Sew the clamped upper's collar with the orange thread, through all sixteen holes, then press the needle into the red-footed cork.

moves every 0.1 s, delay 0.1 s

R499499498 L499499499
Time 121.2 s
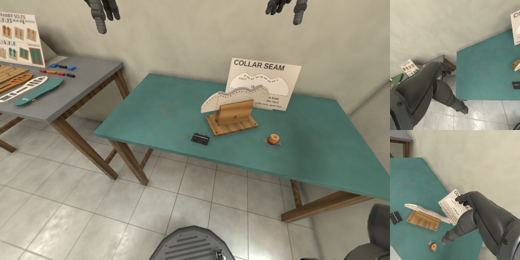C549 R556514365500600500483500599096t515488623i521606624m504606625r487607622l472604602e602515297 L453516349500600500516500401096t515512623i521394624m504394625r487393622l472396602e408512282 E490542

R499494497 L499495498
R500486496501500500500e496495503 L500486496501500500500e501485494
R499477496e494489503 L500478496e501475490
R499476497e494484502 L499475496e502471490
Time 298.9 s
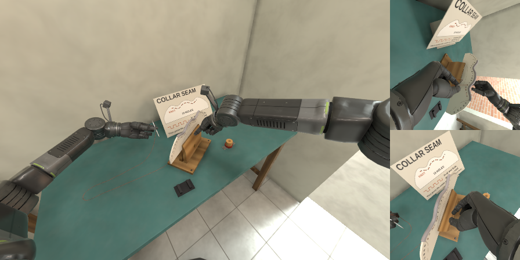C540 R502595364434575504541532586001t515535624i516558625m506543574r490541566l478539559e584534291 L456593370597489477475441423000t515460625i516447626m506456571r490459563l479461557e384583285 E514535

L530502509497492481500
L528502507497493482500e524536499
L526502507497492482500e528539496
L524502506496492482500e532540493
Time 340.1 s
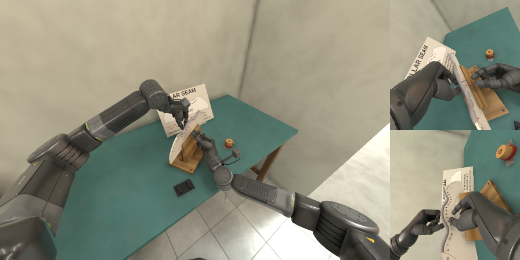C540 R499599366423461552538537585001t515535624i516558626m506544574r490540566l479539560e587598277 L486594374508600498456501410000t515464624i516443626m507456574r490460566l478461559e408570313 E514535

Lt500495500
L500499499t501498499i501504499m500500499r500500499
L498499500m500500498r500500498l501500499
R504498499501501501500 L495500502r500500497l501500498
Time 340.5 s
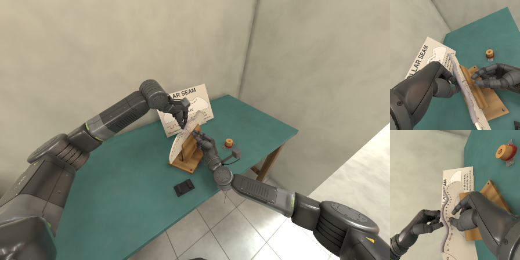C540 R499599366423461552538537585001t515535624i516558626m506544574r490540566l479539560e587598277 L486594374508600498456501410000t515460625i516446626m507456574r490459566l478461559e408570313 E514535

R509495500502502503500 L492501503m500500498
R511492503505503507500 L490501504
R510489508509502511500 L489501504
R507489508510498510500e490505501 L485501506
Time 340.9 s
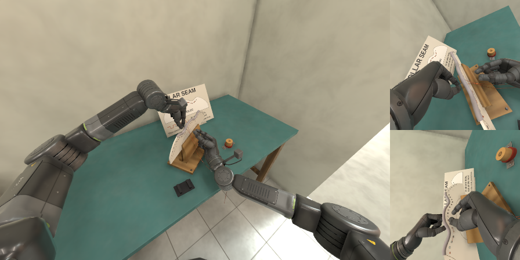C540 R502597367426457552539536585001t515535624i516558626m506544574r490540566l479539560e587599276 L483594376508600498456502410000t516461624i517447626m507456571r490460563l479461557e407571312 E514535

R506491505509491505500 L478500508
R506494501506486497500 L468500505499499501500
R505498499502484491500 L458501497498499502500e473493483
R503498499499485488500 L450501489497499503500
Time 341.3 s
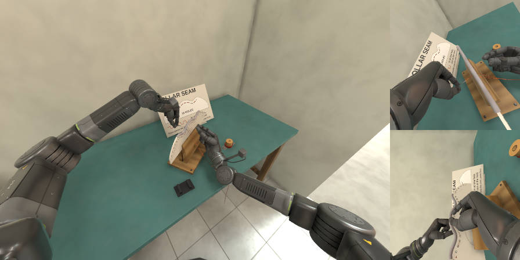C540 R504593369426446539527529592001t515535624i516558626m506544574r490540566l479539560e587598276 L474595379508600497457501410000t515461624i517447626m507456571r490460563l479461557e402570310 E514535

R502498500497488486500 L445501486497499504500
R501497501496490484500 L444502485497498505500
R501497501496491482500 L444502485497498506500
R502496502496492482500e512468508 L445501484497498506500
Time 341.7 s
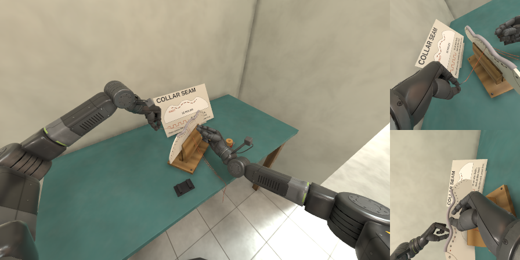C540 R504594369411463526516528595001t515535624i516558626m506544574r490540566l479539560e594589279 L453596374503600494459495409000t515461624i517447626m507456571r490460563l479461557e389567300 E514535

R502496502496493482500 L444500484496498506500
R502495502496493482500 L444499483496498507500
R501495501495494482500 L445499482497498507500
R500494500495494481500e502456511 L445498481497498508500
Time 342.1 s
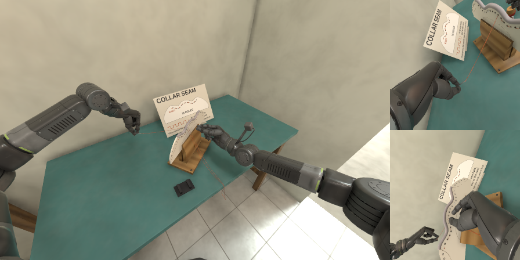C540 R504594370402487518513530595001t515535624i516558626m506544574r490540566l479539560e598577282 L430597368495599489462488408000t515461624i517447626m507456571r490460563l479461557e380562288 E514535

R500494499496495481500e498446513 L446498481497498508500
R501493499496495481500e496449510 L447497481497497509500
R502495498495496481500e495463507 L446497479497497509500
R501495497495496481500 L446495478497498509500
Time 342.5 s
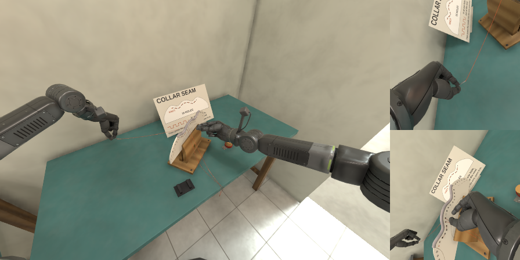C540 R504593370401513511515532594001t515535624i516558626m506544574r490540566l479539560e599559286 L408597361485598485467480408000t515461624i517447626m507456571r490460563l479461557e373557277 E514535

R501495498495497481500 L447494478497498509500
R500495497495498481500 L448494477497498510500
R500496497495499481500 L449493476497498510500
R500496497495500481500 L449492476497498510500
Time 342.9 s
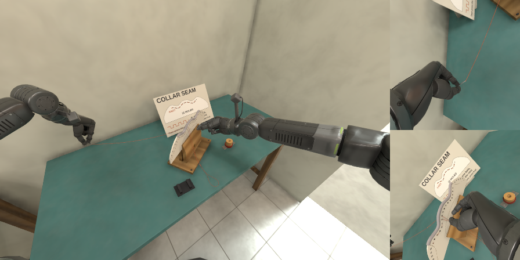C540 R505593369408539505519534592001t515535624i516558626m506544574r490540566l479539560e596547288 L386595352473594480472473408000t515461624i517447626m507456571r490460563l479461557e369550266 E514535

R500496498495501481500 L449491475497497510500
R500496499495502481500 L449490474497497510500
R499497500496504482500e473472505 L450489473497498510500e498488479
R498497500497505485500 L451488472497498510500e498492478
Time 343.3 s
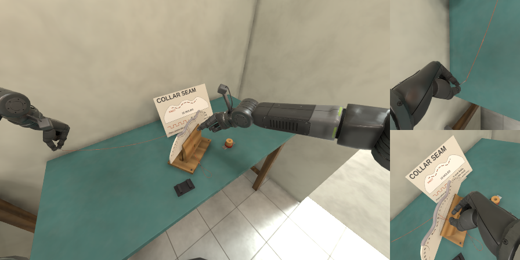C540 R505593369421562502529534589001t515535624i516558626m506544574r490540566l479539560e589536290 L365592342462589475480466408000t515461624i517447626m507456571r490460563l479461557e367544256 E514535

R497497501498505488500 L452487471497498510500e499491479
R499498501499504493500 L452485470497498510500
R500499500500502497500 L454485470496498510500
L455483470497498511500
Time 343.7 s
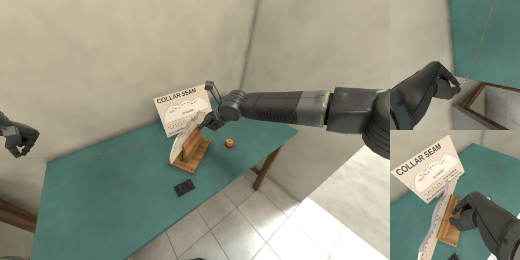C540 R505593370433574505541531586001t515535624i516558626m506544574r490540566l479539560e581528291 L345587331451582470487459409000t515461624i517447626m507456571r490460563l479461557e367540247 E514535

L455483469497498511500
L455482467497498511500
L456482467496498510500
L457482466496498511500
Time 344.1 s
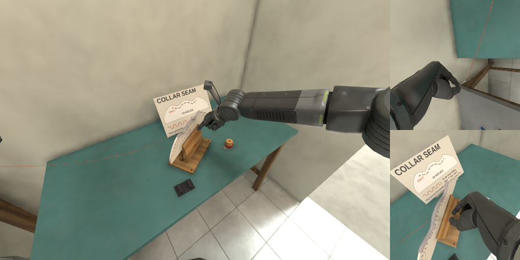C540 R505593370434575505541531586001t515535624i516558626m506544574r490540566l479539560e580528291 L326581318441573465496454411000t515461624i517447626m507456571r490460563l479461557e368535239 E514535

L458482466496498511500
L458481465496498511500
L459481464496498511500
L460481464496498511500
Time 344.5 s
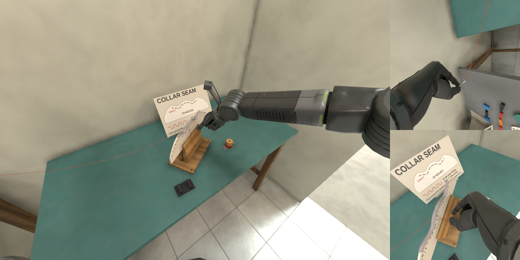C540 R505593370434575505541531586001t515535624i516558626m506544574r490540566l479539560e580528291 L308573305432561460506449414000t515461624i517447626m507456571r490460563l479461557e370531233 E514535

L460481463495498511500
L461481462495497511500
L462481461495497512500t500496499m500500499r500500499l500500499
L463481461494497512500
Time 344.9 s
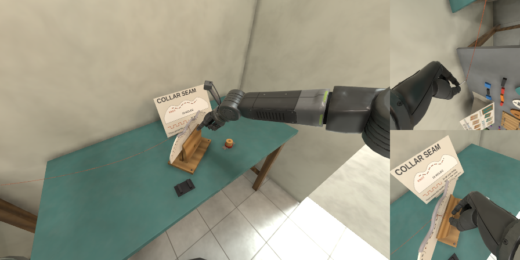C540 R505593370434575505541531586001t515535624i516558626m506544574r490540566l479539560e580528291 L291566290425548454516446418000t515461624i517447626m507456571r490460563l479461557e371528228 E514535

L463481460494498512500
L464481459494498512500
L465480458494498513500
L467479458494497513500
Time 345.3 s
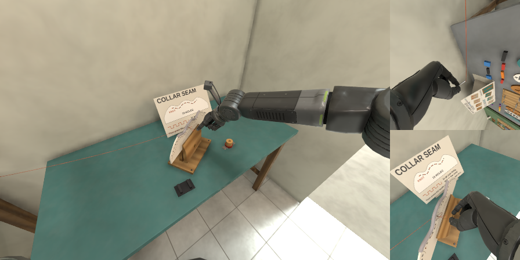C540 R505593370434575505541531586001t515535624i516558626m506544574r490540566l479539560e580528291 L275558274421531448528443423000t515461624i517447626m507456570r491460562l479461556e372527225 E514535

L469479457495497512500
L471480457496498512500
L473481457497498512500
L479483463497498510500
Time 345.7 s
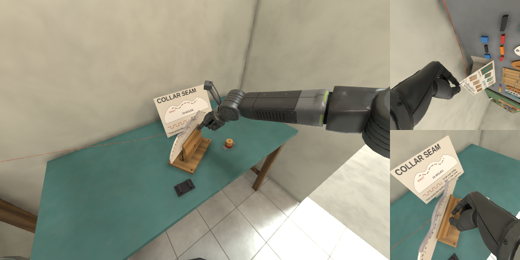C540 R505593370434575505541531586001t515535624i516558626m506544574r490540566l479539560e580528291 L262550256419514443541443428000t515461624i517447626m507456570r491460562l479461556e373527223 E514535

L484486470498498508500
L491491481499499506500
hold
hold
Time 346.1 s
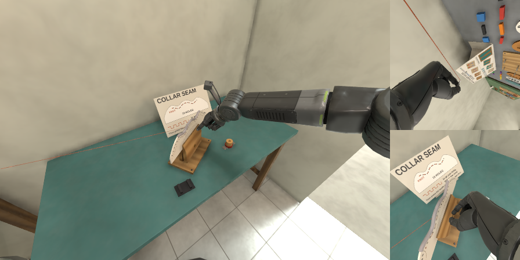C540 R505593370434575505541531586001t515535624i516558626m506544574r490540566l479539560e580528291 L255545244420503441549447431000t515461624i517447626m507456570r491460562l479461556e373528221 E514535

hold
L501498500
hold
hold
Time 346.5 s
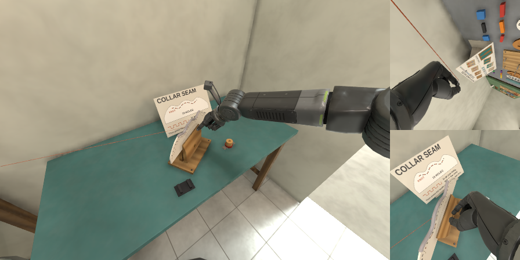C540 R505593370434575505541531586001t515535624i516558626m506544574r490540566l479539560e580528291 L254544243420502441549447431000t515461624i517447626m507456570r491460562l479461556e373528221 E514535

hold
hold
L502499501
R502500501 L502499503
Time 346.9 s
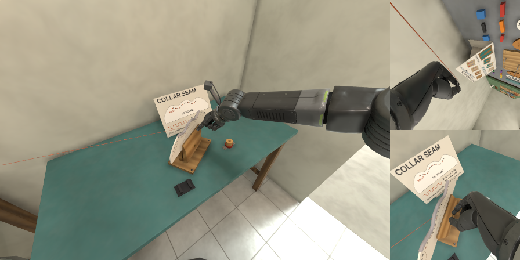C540 R505593370434575505541531586001t515535624i516558626m506544574r490540566l479539560e580528291 L254544243419502441549447431000t515461624i517447626m507456570r491460562l479461556e373528221 E514535

hold
hold
L502498500
R501500500
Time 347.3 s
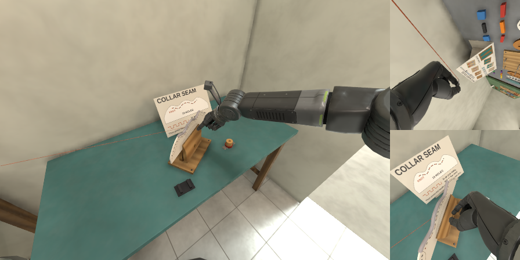C540 R505593370434575505541531586001t515535624i516558626m506544574r490540566l479539560e580528291 L254544244420502441549447431000t515461624i517447626m507456570r491460562l479461556e373528221 E514535

hold
hold
hold
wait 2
L509499508502499497500
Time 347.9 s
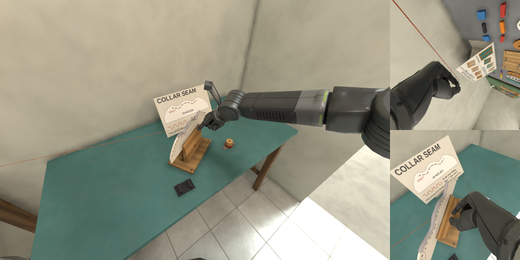C540 R505593370434575505541531586001t515535624i516558626m506544574r490540566l479539560e580528291 L255544244420502441549447431000t515461624i517447626m507456570r491460562l479461556e373528221 E514535

L517500517505497493500
L528500528507495489500
L535501535509494487500
L542503540510494485500
